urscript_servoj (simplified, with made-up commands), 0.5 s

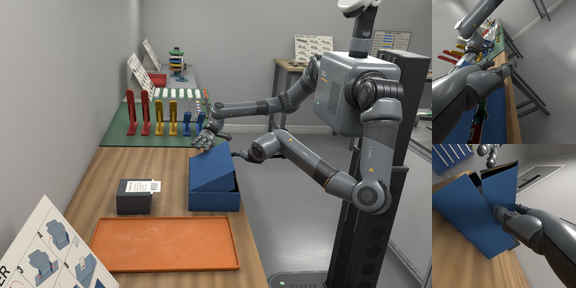R joints 7 46 -14 92 115 -51 -100, 554 -210 56, 46 44 -77, 10 84 53, 47, tips 70 88 86, 34 146 92, 6 156 97, -22 147 93. L joints 4 32 -42 128 47 -62 -28, 378 -18 72, 5 -18 -98, -17 97 -19, 47, tips 72 -87 86, 34 -146 93, 6 -156 98, -22 -147 93. Torso joints 704. Base. Camera 665 1212 693, -12 -92 -37, -99 10 5
right: servoj([0.1172, 0.7995, -0.2441, 1.6128, 2.0156, -0.8959, -1.7388])
right: rq_move(130)
right: set_thumb([0.070, 0.088, 0.086])
right: set_index([0.034, 0.146, 0.092])
right: set_middle([0.006, 0.156, 0.097])
right: set_ring([-0.022, 0.147, 0.093])
left: servoj([0.0741, 0.5612, -0.7375, 2.2314, 0.8202, -1.0865, -0.4805])
left: rq_move(130)
left: set_thumb([0.072, -0.087, 0.086])
left: set_index([0.034, -0.146, 0.093])
left: set_middle([0.006, -0.156, 0.098])
left: set_ring([-0.022, -0.147, 0.093])
set_torso([0.704])
set_base([0.000, 0.000, 0.0000])

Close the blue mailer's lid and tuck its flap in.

right: servoj([0.2432, 0.8489, -0.3814, 1.5161, 1.9793, -0.9819, -1.3990])
right: rq_move(105)
right: set_thumb([0.080, 0.078, 0.088])
right: set_index([0.033, 0.146, 0.093])
left: servoj([0.0511, 0.5524, -0.7543, 2.2010, 0.7918, -1.0589, -0.4865])
left: rq_move(131)
left: set_index([0.034, -0.145, 0.093])
left: set_middle([0.006, -0.156, 0.097])
left: set_ring([-0.022, -0.144, 0.097])
set_base([0.000, 0.000, 0.0002])
